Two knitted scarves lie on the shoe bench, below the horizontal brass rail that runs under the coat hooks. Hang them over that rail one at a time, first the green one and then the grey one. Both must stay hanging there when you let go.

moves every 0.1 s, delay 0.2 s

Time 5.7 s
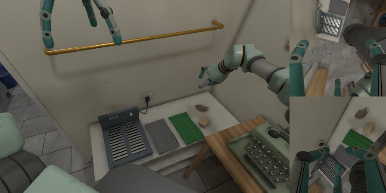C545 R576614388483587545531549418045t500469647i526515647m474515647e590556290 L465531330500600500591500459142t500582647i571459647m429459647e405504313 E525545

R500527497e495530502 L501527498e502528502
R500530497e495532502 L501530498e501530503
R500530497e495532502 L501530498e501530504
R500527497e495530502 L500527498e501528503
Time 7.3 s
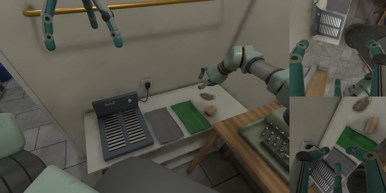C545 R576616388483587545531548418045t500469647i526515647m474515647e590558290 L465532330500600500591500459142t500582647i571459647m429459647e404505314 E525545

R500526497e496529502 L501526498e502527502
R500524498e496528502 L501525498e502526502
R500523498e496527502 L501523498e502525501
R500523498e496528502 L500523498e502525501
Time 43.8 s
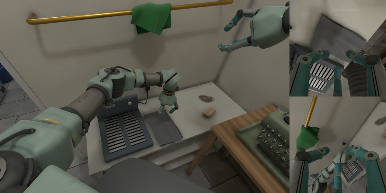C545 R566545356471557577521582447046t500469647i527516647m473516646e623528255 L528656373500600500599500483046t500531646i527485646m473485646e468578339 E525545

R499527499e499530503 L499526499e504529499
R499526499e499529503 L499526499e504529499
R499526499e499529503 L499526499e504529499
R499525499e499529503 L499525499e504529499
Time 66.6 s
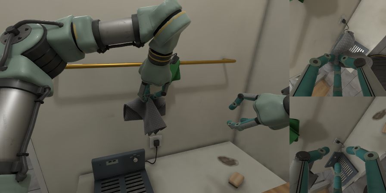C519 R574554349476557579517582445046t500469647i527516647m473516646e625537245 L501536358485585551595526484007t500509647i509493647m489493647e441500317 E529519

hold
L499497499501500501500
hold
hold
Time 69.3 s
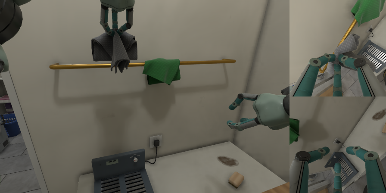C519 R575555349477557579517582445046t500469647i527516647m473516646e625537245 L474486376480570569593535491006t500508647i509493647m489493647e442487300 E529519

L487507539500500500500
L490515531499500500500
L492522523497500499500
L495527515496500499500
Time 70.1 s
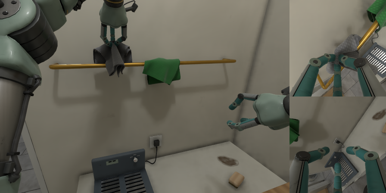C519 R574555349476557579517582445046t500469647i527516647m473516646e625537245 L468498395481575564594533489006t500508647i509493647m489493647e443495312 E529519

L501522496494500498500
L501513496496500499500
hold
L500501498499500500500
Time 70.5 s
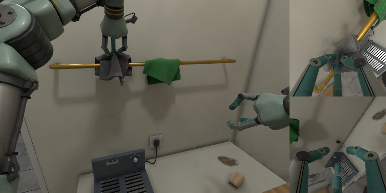C519 R574555349476557579517582445046t500469647i527516647m473516646e625537245 L468507394483579559594530487006t500508647i509493647m489493647e439497314 E529519

L500499498
hold
hold
hold
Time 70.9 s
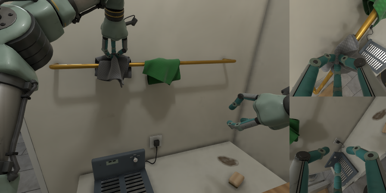C519 R574555349476557579517582445046t500469647i527516647m473516646e625537245 L468507394483580558594530487006t500508647i509493647m489493647e439498314 E529519

hold
hold
hold
hold
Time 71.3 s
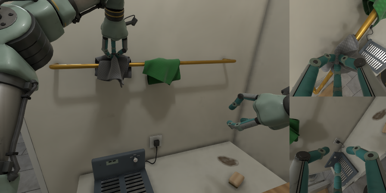C519 R574555349476557579517582445046t500469647i527516647m473516646e625537245 L468507394483580558594530487006t500508647i509493647m489493647e440498314 E529519

hold
hold
hold
hold
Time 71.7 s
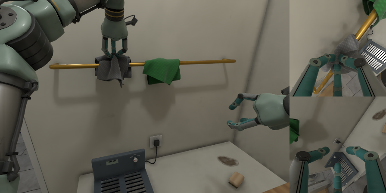C519 R574555349476557579517582445046t500469647i527516647m473516646e625537245 L468507394483580558594530487006t500508647i509493647m489493647e440498314 E529519

Lt500474482i470519473m531519474
L500498498t500489491i484511486m517511487
L500497498t500511498i506499497m496498497
Lt500521500i517492500m485492500
L500496497t500522501i518490501m484490501
L500496497t500517501i516491501m485491501
L500495497t500505500i506496500m494497500
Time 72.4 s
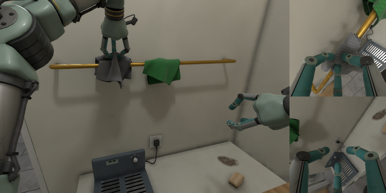C519 R574555349476557579517582445046t500469647i527516647m473516646e625537245 L468507394483580558594530487036t500527646i522487646m478487646e440497314 E529519

L500494496i501500500m499500500
L501491491t500498500i498501500
L503488485
L506484476
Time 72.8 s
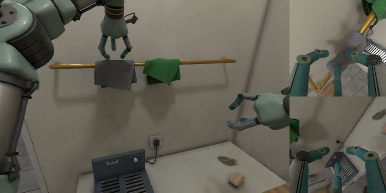C519 R574555349476557578517582445046t500469647i527516647m473516646e625537245 L468505393483580558594530487048t500532646i528484646m472484646e441496313 E529519

L507482468
L507484459
L505487452
L503491446
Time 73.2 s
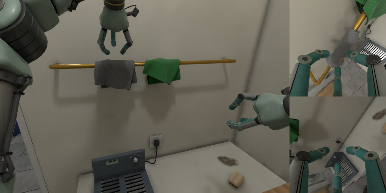C519 R574555349476557579517582445046t500469647i527516647m473516646e625537245 L470500384482580558594530487047t500532646i527485646m473484646e439492308 E529519

L501494443
L501496445
L501497451
L501498462
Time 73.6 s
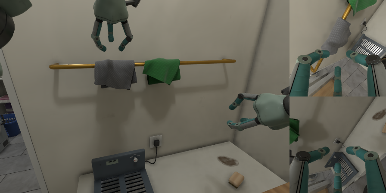C519 R574554349476557579517582445046t500469647i527516647m473516646e625537245 L471498365483579558594530487047t500532646i527485646m473484646e431488299 E529519

L501498473e494498493
L500499484
hold
hold
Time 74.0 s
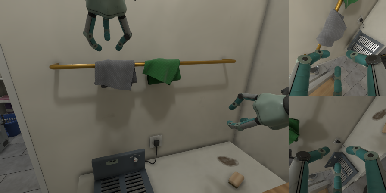C519 R575555349476557579517582445046t500469647i527516647m473516646e625538245 L472497355483579558594530487047t500532646i527485646m473484646e428487294 E529519

hold
hold
hold
L500498499
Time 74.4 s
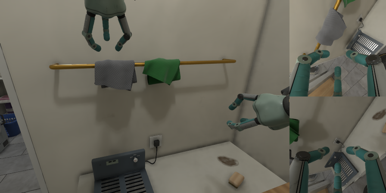C519 R574555349476557578517582445046t500469647i527516647m473516646e625538245 L472497354483580558594530487047t500532646i527485646m473484646e428487294 E529519

hold
hold
hold
hold
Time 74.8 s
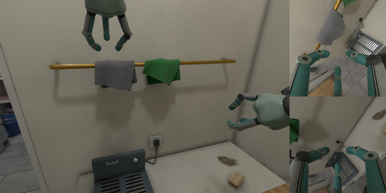C519 R574555349476557579517582445046t500469647i527516647m473516646e625538245 L472497355483580558594530487047t500532646i527485646m473484646e428487294 E529519

hold
hold
hold
hold
hold
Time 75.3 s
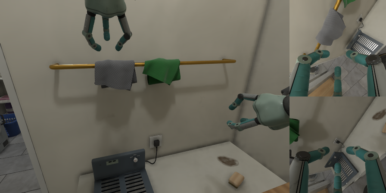C519 R575555349476557579517582445046t500469647i527516647m473516646e625538245 L472497355482580558594530487047t500532646i527485646m473484646e428487294 E529519

hold
hold
hold
hold
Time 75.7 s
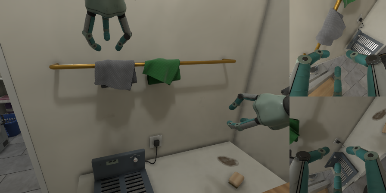C519 R575555349476557579517582445046t500469647i527516647m473516646e625538245 L472497355482580558594530487047t500532646i527485646m473484646e428487294 E529519

hold
hold
hold
hold
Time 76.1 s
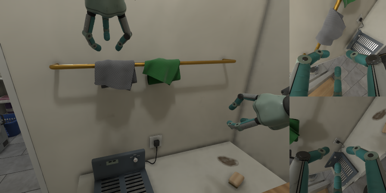C519 R575555349476557579517582445046t500469647i527516647m473516646e625538245 L472497355482580558594530487047t500532646i527485646m473484646e428487294 E529519

done
